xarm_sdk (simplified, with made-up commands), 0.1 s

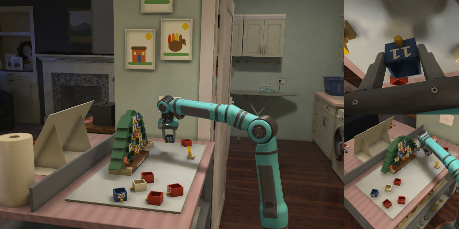R 694 -223 129, 3 -34 -94, 99 11 -1, 50. Base. Camera 71 1576 638, 31 -93 -19, -95 -32 2
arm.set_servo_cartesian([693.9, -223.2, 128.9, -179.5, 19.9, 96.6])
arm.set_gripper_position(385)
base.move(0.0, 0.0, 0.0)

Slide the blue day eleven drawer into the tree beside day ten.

arm.set_servo_cartesian([709.3, -201.9, 147.9, -180.1, 20.2, 122.4])
arm.set_gripper_position(339)
